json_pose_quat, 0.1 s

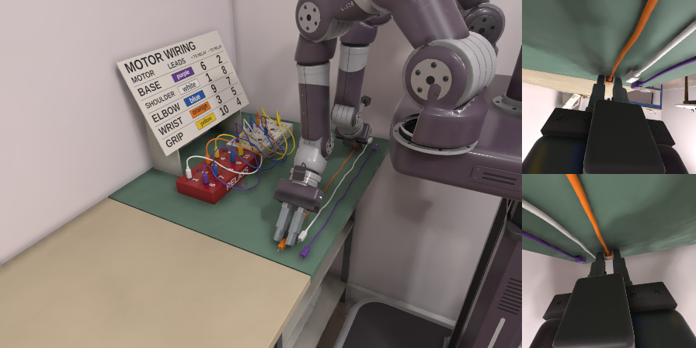R 303 -237 19, 2 -72 -70, 100 1 2, 18. L 301 270 18, 0 71 -71, -100 -1 -1, 18. Base. Camera 16 814 565, 45 -72 -53, -86 -51 -4
{"right": {"position": [0.303, -0.237, 0.019], "rotation": [0.282, 0.651, 0.651, -0.267], "gripper": 0.018}, "left": {"position": [0.301, 0.270, 0.018], "rotation": [0.271, -0.657, 0.650, 0.269], "gripper": 0.018}, "base": [0.000, 0.000, 0.000]}

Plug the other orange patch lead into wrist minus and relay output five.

{"right": {"position": [0.303, -0.237, 0.016], "rotation": [0.279, 0.652, 0.653, -0.266], "gripper": 0.000}, "left": {"gripper": 0.000}}
